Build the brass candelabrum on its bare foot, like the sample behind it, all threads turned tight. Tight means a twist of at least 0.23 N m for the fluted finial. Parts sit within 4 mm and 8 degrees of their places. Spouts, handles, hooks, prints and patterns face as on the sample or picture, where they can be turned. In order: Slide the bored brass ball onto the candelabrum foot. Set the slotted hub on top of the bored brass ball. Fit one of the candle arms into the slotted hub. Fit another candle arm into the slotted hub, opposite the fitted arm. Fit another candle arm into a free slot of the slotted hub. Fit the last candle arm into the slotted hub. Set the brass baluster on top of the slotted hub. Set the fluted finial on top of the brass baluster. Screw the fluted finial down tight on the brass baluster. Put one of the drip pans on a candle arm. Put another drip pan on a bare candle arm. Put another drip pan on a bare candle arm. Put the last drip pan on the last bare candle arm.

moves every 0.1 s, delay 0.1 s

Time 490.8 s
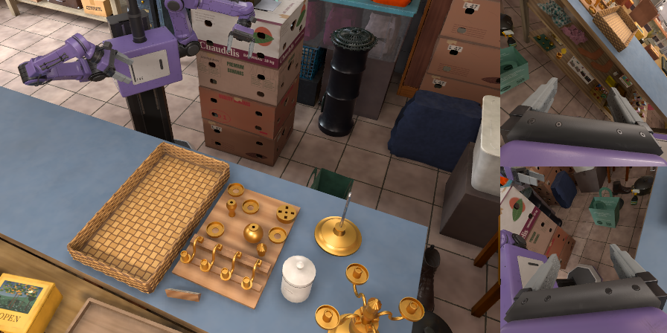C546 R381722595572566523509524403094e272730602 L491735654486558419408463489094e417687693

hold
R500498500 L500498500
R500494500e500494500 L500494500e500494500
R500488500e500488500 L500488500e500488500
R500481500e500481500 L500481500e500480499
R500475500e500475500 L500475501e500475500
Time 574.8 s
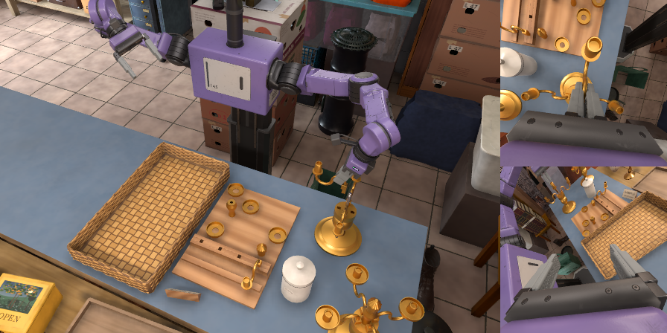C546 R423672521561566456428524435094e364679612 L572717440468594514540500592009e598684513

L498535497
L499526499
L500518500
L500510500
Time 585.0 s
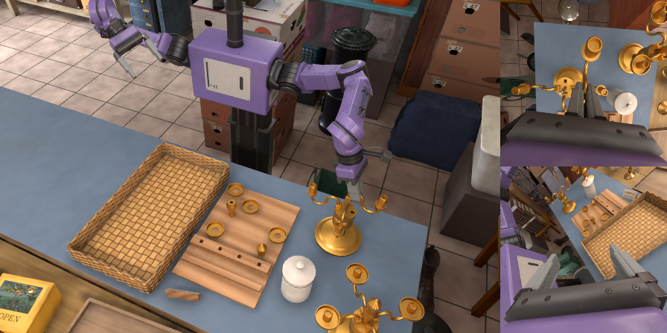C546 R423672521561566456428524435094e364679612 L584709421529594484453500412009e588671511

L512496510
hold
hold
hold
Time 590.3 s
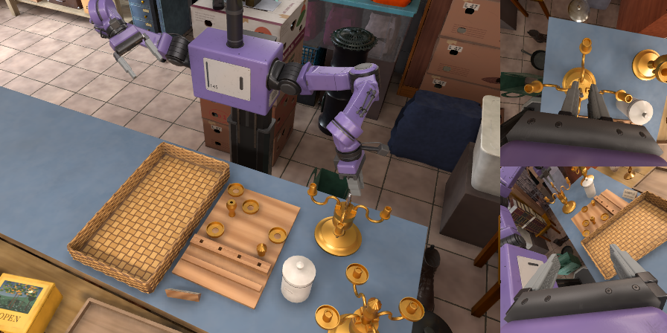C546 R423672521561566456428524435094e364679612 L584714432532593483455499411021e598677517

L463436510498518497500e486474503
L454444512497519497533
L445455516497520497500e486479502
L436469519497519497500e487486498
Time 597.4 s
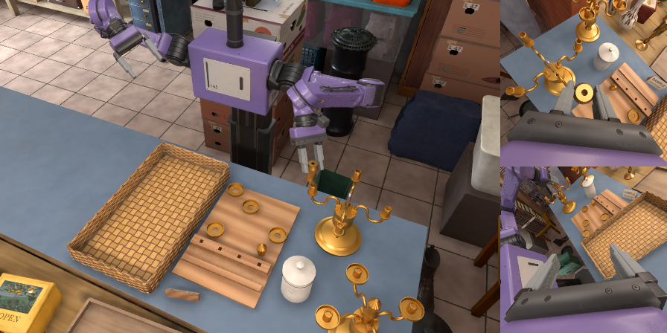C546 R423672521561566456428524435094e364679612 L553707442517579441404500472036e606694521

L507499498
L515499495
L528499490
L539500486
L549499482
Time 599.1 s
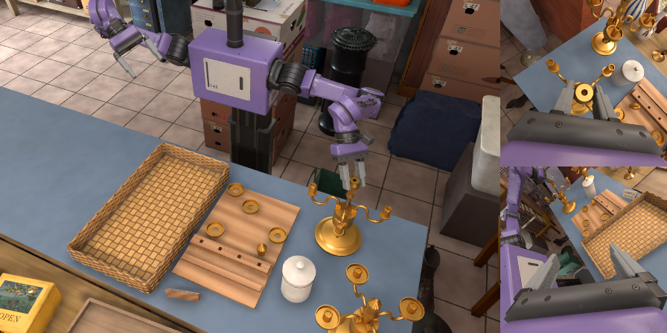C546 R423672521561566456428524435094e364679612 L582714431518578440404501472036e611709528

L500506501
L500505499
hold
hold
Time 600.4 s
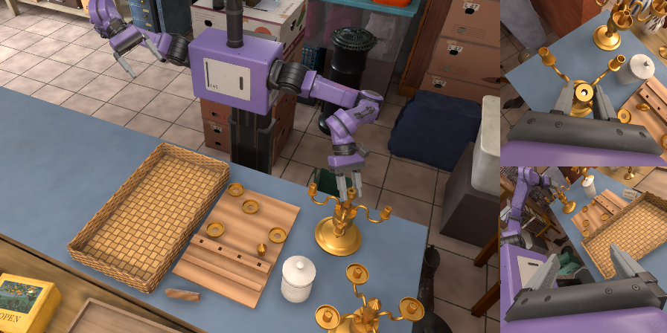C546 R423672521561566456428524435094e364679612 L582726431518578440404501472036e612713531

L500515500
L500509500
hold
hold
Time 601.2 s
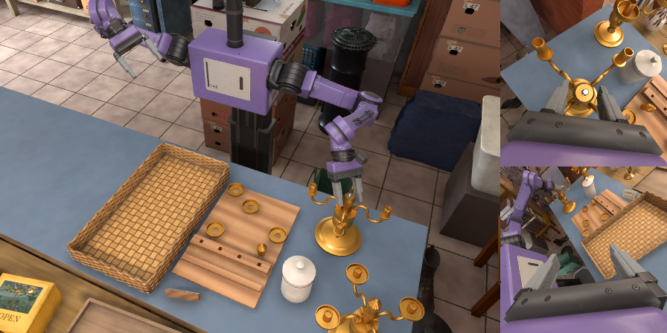C546 R423672521561566456428524435094e364679612 L582731431518578440404501472054e612716532

hold
L499495502
L498489506
L494479511501500500500
L486469517502501501500
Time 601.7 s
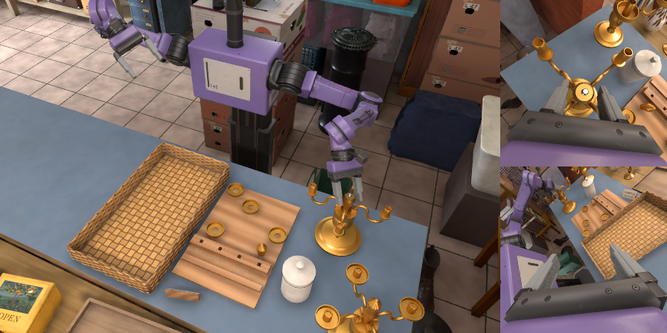C546 R423672521561566456428524435094e364679612 L582730431518578440404501472054e612716532

L472470517505502501500
L454480512509503502500
L440494504513504503500
L432505498516505504500
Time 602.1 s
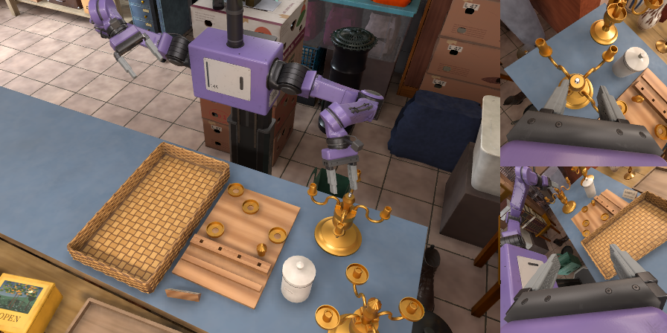C546 R423672521561566456428524435094e364679612 L575722436516581443404500474054e611711529

L431514493517505504500
L433521489517505504500
L437528484517505504500
L440534480517506504500
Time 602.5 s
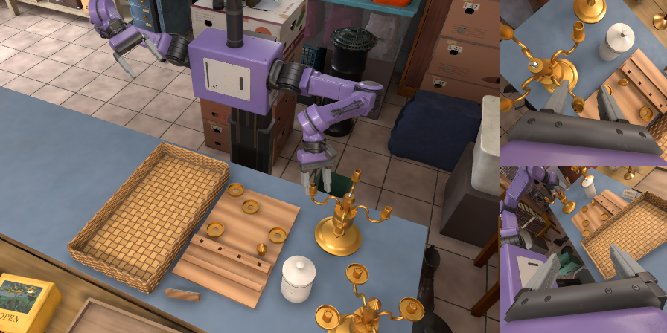C546 R423672521561566456428524435094e364679612 L554724434511590457402501479054e604694518

L444539477517506504500
L447543474517506503500
L451545472516506503500
L454547471516505503500
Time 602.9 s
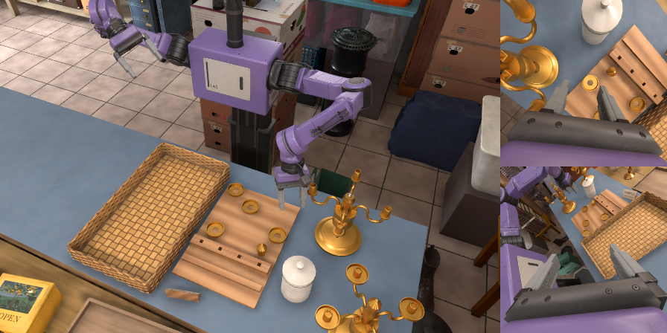C546 R423672521561566456428524435094e364679612 L536735428506596474401502485054e589684505

L457546471515505503496
L461545472514505503500
L467539476512504503500
L475531481509503502500
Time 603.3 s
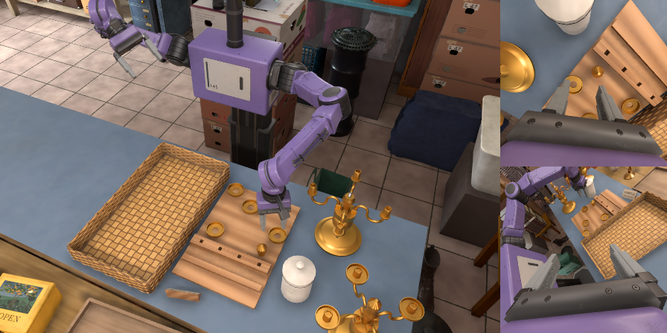C546 R423672521561566456428524435094e364679612 L523749419502600491400502490050e569686492

L484521488505502502500
L492511493
hold
hold
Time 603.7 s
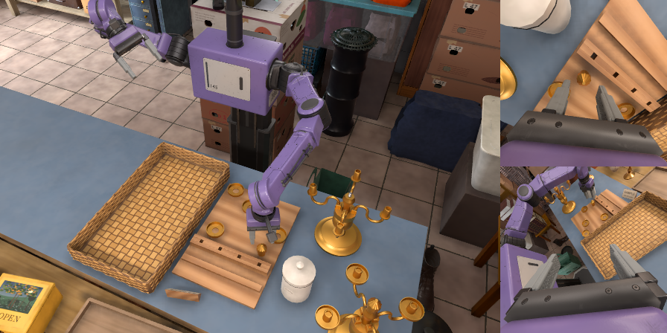C546 R423672520561566456428524435094e364679612 L516757414500600500400500493050e556692488

L500501500500500500500
hold
L500500500
hold
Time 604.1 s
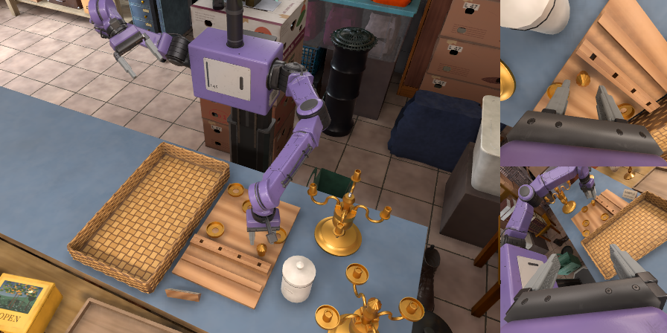C546 R423672521561566456428524435094e364679612 L516758414500600500400500493050e555692488

L501504500
L501513500
L501524499
L501533499
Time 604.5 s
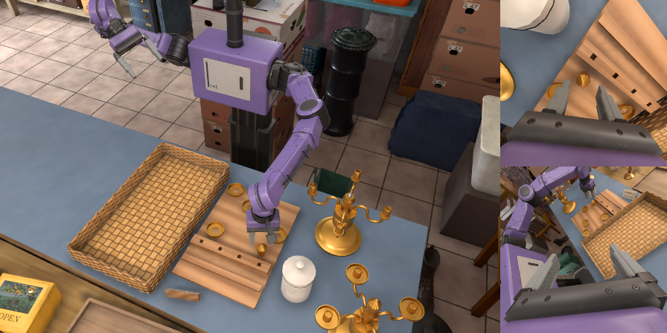C546 R423672521561566456428524435094e364679612 L516759414500600500400500493050e555693487

L500534499
L500529500
L500520500
hold
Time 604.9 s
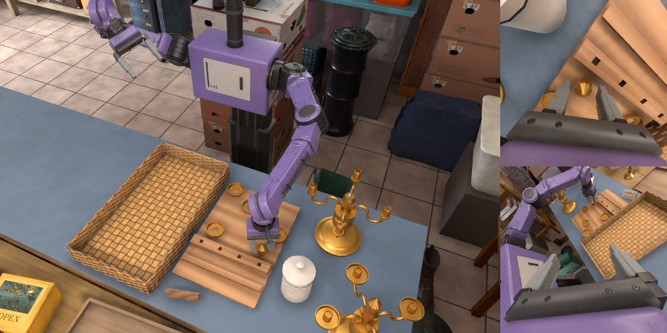C546 R423672520561566456428524435094e364679612 L516769414500600500400500493050e555698487

hold
L500501500
hold
L500500500500500500460
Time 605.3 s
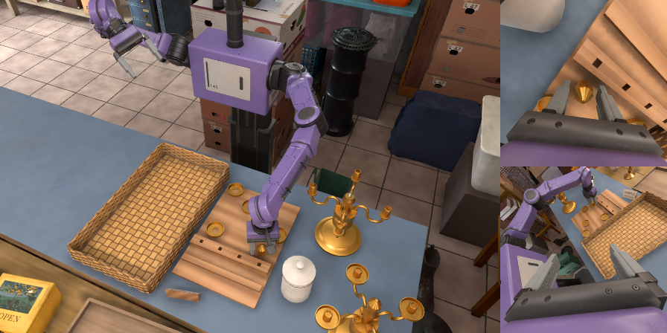C546 R423672521561566456428524435094e364679612 L516771414500600500400500493050e554699487

L500500500500500500460
L500500500500500500460
L500500500500500500490
L500495500500500500490
L500488500500500500490
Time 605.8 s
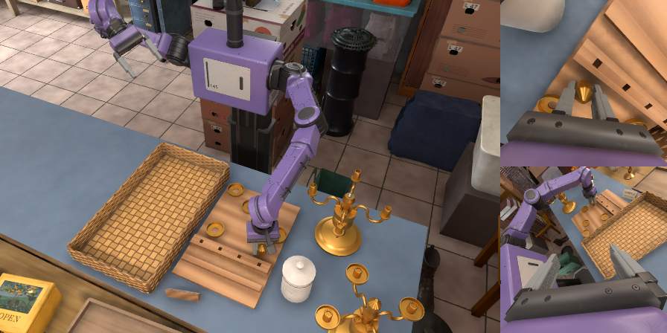C546 R423672521561566456428524435094e364679612 L516771414500600500400500493033e554699487

L502474501500499500500
L505458503500496500500
L511448506500491500500
L517445509500485500500
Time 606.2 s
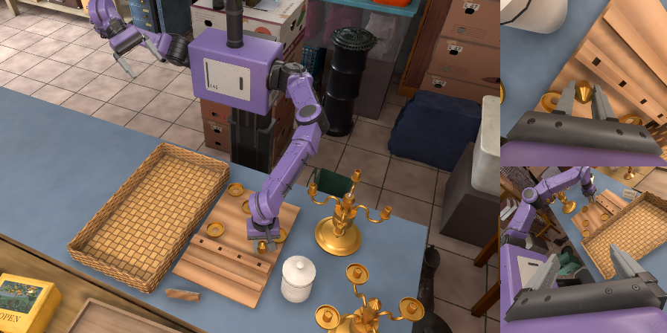C546 R423672520561566456428524435094e364679612 L517766414500600500400500492033e556696487

L524451511500479500500
L527459513501476500500
L528466513501475500500
L529471513501475500500
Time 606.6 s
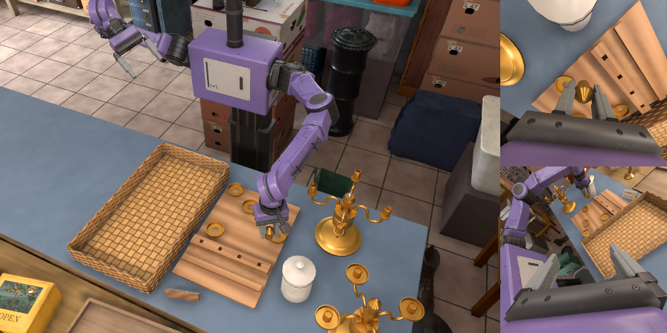C546 R423672521561566456428524435094e364679612 L523750417500600499404500474033e563688490

L528473514501475500500
L529474514500475500500
L529474514500475500500
L529475514500475500500
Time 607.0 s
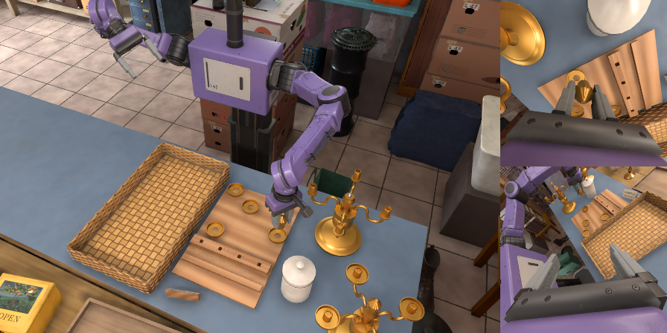C546 R423672520561566456428524435094e364679612 L531741421500600500414499449033e572684494

L529476514501475500500e525498514
L530477514501475500500e524498514
L530478514501476500500
L531479514500476499500
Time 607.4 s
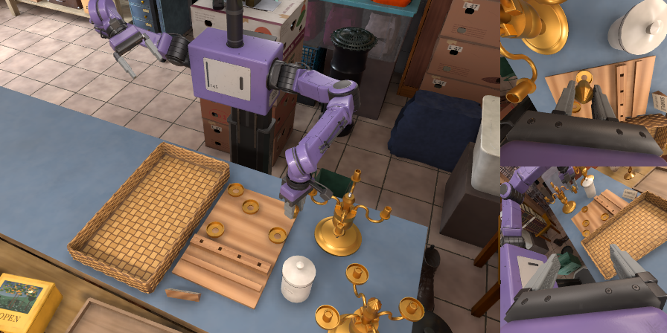C546 R423672521561566456428524435094e364679612 L541734425500600500431499428033e581682499

L531480515500476499500
L531480515500475500500
L532481515501475500500
L532481515501475500500
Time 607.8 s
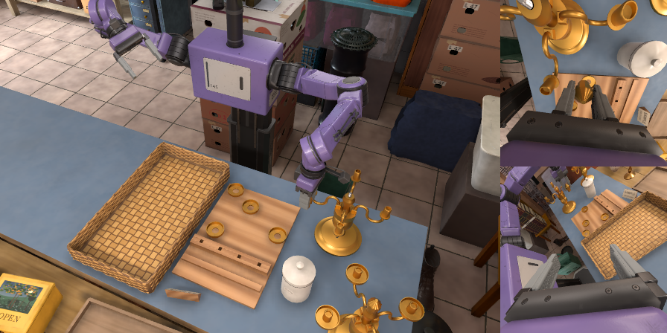C546 R423672521561566456428524435094e364679612 L550727429500600499452499412033e588682504

L533482515501475500500
L533483516500475500500
L534483516500475500500
L534483516500476499500
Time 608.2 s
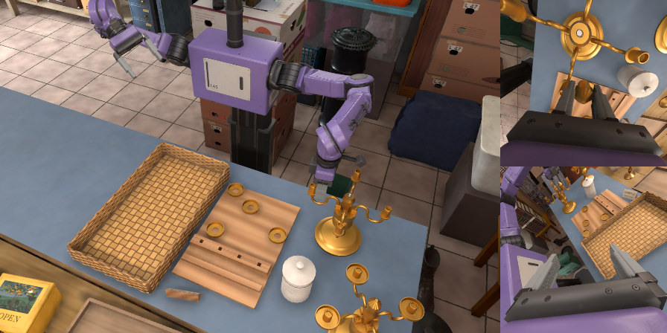C546 R423672521561566456428524435094e364679612 L560722434500600500478500403033e594683510

L533484515501476499500
L531486514501477499500
L526488512501480500500
L520491510500485500500
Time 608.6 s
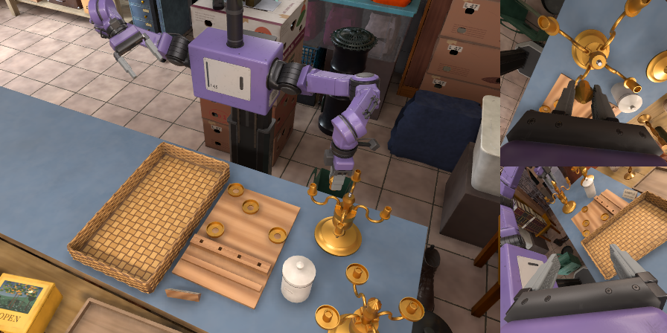C546 R423672521561566456428524435094e364679612 L571717439500600500504500400033e600685514

L513494507500490500500
L507496504
hold
hold
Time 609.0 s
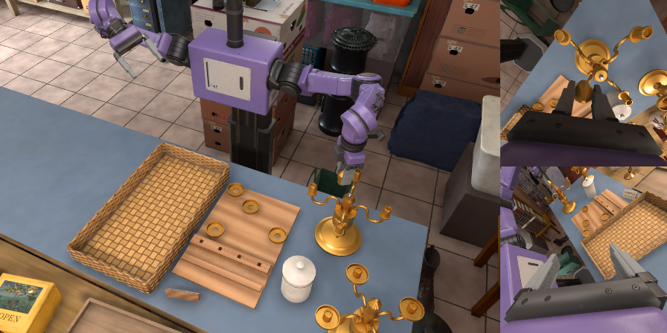C546 R423672521561566456428524435094e364679612 L576715442500600500517500402033e602686517

hold
L504499494
L508499488
L512500480
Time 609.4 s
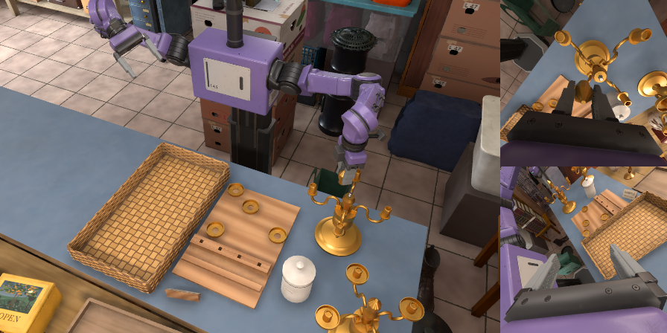C546 R423672521561566456428524435094e364679612 L577714441500600500518500402033e602686517

L514501476500500499500
L512505479
L508508486
L504510493
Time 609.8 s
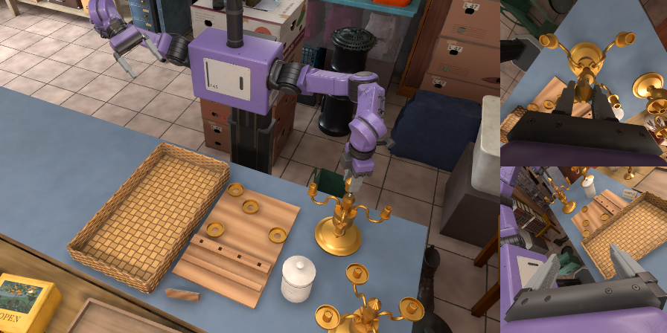C546 R423672520561566456428524435094e364679612 L581715434500600501518501402033e598683513

L502510498499500500500
L501509500
L500508501
L500506500
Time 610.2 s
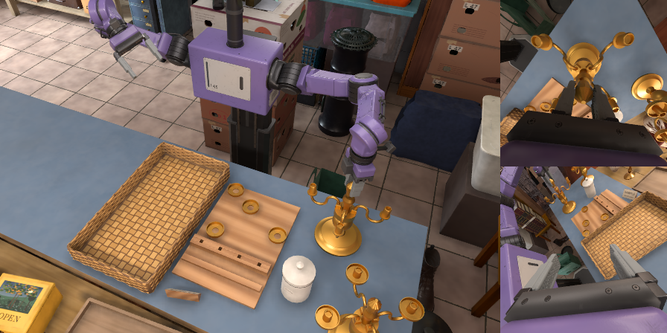C546 R423672521561566456428524435094e364679612 L582719433501600500518500402033e598684513

hold
hold
hold
hold
L500500500
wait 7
L499500500500513500504
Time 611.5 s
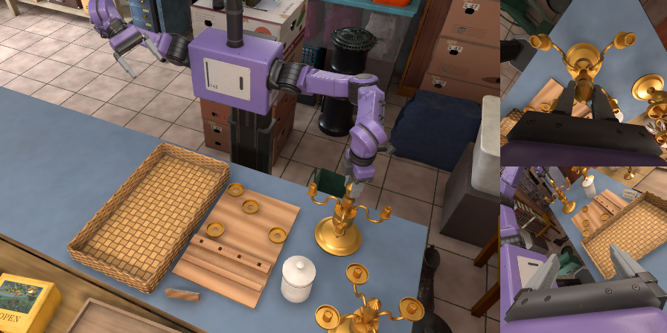C546 R423672521561566456428524435094e364679612 L582719433501600500518500402033e598685513

L499501500500527500500
L499501500500545500500
L499501500500558500500
L499501500500567500500
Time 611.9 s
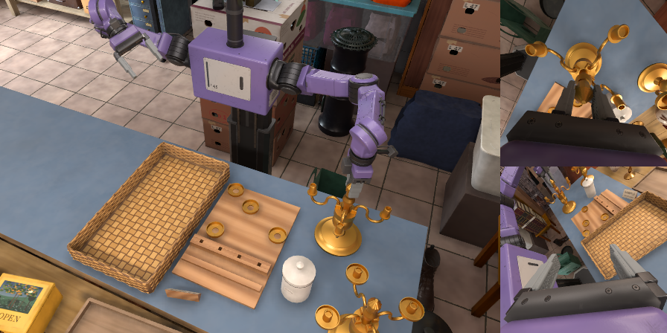C546 R423672521561566456428524435094e364679612 L582719433500600500489500401033e598684513

L499501501500571500500
L499501501500572500500
L499501501500572500500
L499501501500573500500
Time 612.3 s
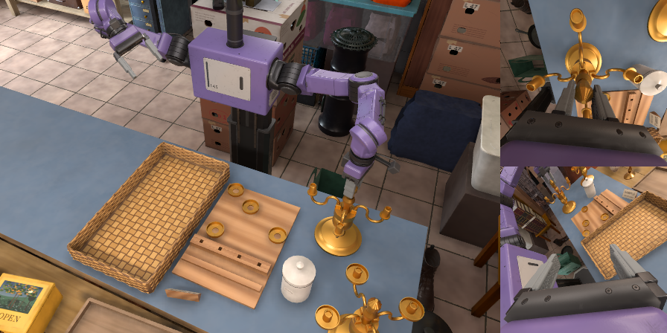C546 R423672520561566456428524435094e364679612 L581719433500600499431500428033e598683514

L500501502500573500500
L500501502500573500500
L500501502500572500500
L500501502500572500500
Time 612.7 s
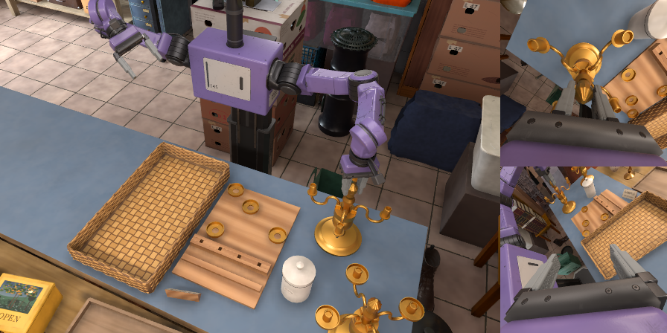C546 R423672520561566456428524435094e364679612 L581720433500600499400500497033e598682514

L501501502500572500500
L501501502500573500500
L501501502500573500500
L501501502500573500500
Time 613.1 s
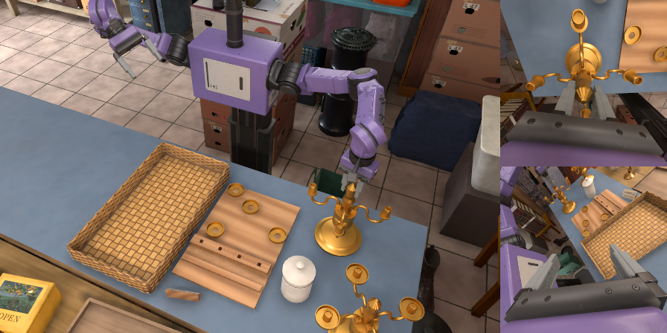C546 R423672520561566456428524435094e364679612 L581720433499600499426500568033e598680514

L502501501500572500500
L502501501500572500500
L502501501500571500500
L502501501500564499500
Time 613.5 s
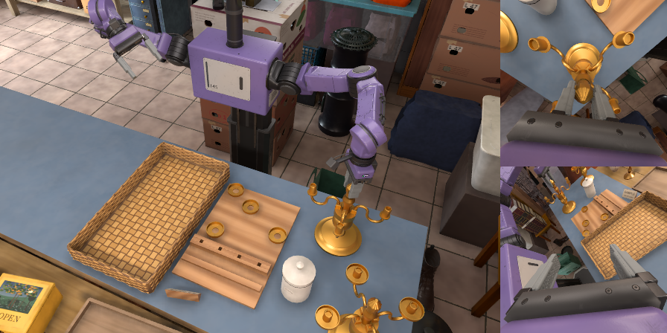C546 R423672521561565456428524435094e364679612 L581720433499600500505500600033e597678515

L502501500500551500512
L502501500500522500500
L502501500500491500500
L501500500500460499500
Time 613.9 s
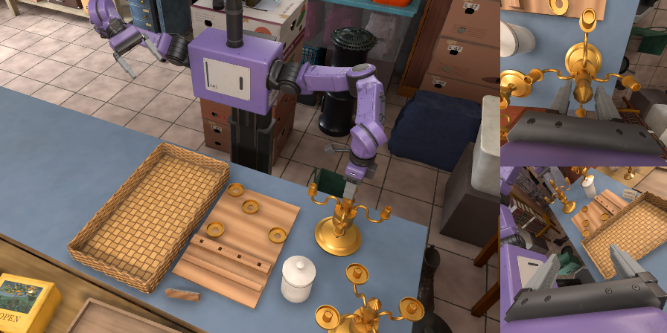C546 R423672521561566456428524435094e364679612 L581720433499600501551500586045e597677515

L500500500500440499500
L499500500500429500500
L499500500500425500500
L500500500500423500500
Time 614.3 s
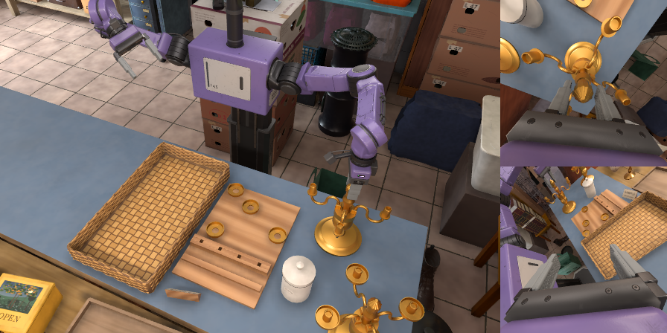C546 R423672521561566456428524435094e364679612 L581720433500600500503500600045e597678515

L500500500500423500500
L500500500500423500500
L500500500500423500500e503509499
L500500500500423500500
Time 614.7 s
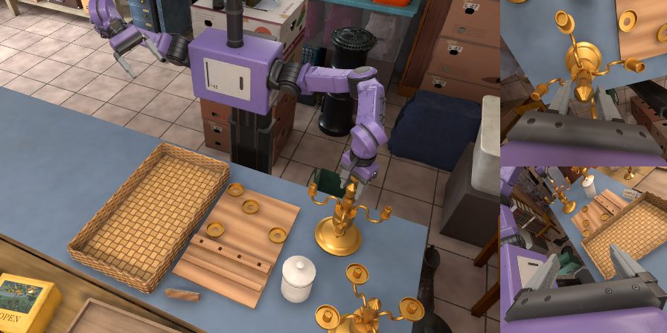C546 R423672521561566456428524435094e364679612 L581720433499600500429500570045e597680514

L500500500500422500500
L500500500500423499500
L500500500500423500500
L500500500500423500500
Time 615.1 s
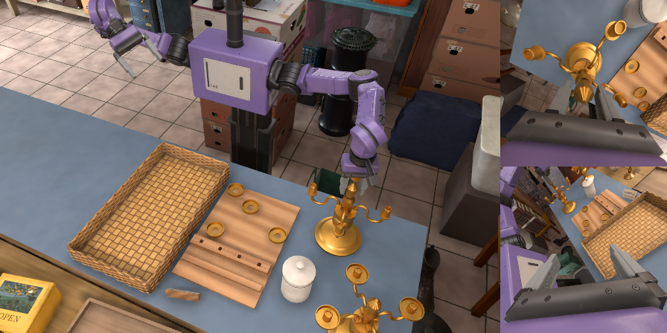C546 R423672521561566456428524435094e364679612 L581720433500600499400500494045e598682514

L500500500500422500500
L500500500500422500500
L500500501500423500500
L500500500500423500500
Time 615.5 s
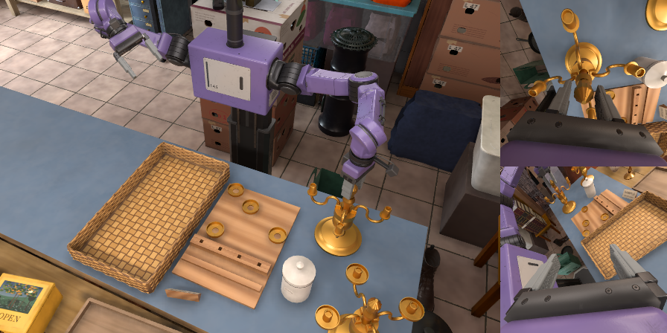C546 R423672521561566456428524435094e364679612 L581720433500600500437500422045e598683514

L500500500500423500500
L500500500500423500500
L500500500500423500500
L500500500500423500500
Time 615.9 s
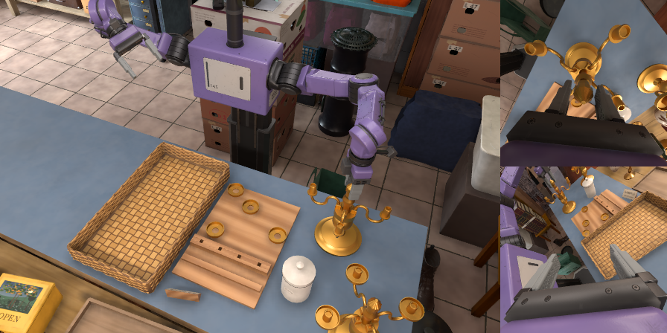C546 R423672521561566456428524435094e364679612 L581720433501600500514500401045e598685513

L500500501500422500500
L500500501500422500500
L500500501500424500500
L500500500500432500500
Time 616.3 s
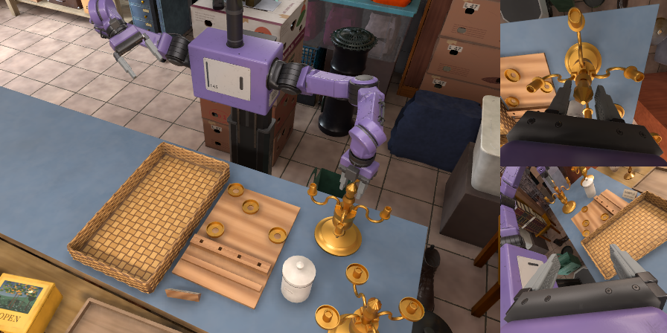C546 R423672521561566456428524435094e364679612 L581720433501600500583499444045e598686513

L500500500500443501500
L500500500500462501500
hold
L500500500500492500500
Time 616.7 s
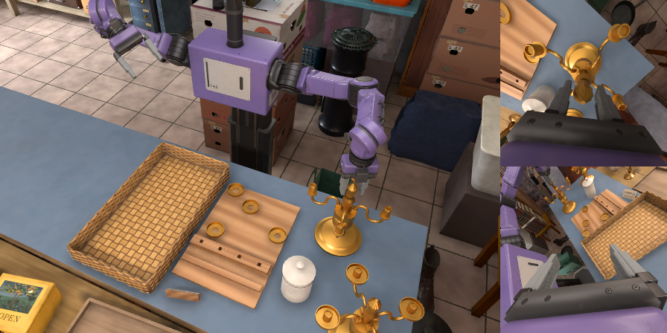C546 R423672521561566456428524435094e364679612 L581720433500600500600500506045e598687512

hold
hold
hold
L500500500500514500483
